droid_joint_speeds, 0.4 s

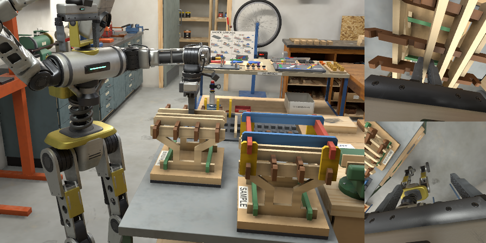R joints 152 44 -103 98 140 -114 60, 300 -200 491, 0 0 -100, 0 -100 0, 110. L joints 93 42 -83 103 94 -99 95, 438 168 222, 1 0 -100, 55 -84 0, 11. Torso joints 475. Base. Camera 1329 -901 661, -62 71 -32, 75 66 1

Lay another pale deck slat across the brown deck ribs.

[0.00, 0.00, 0.00, -0.01, 0.00, 0.00, 0.00, 0.00, -0.04, 0.00, -0.02, 0.01, -0.03, 0.03, 0.00, 1.00, -0.001, 0.000, 0.000, 0.000]
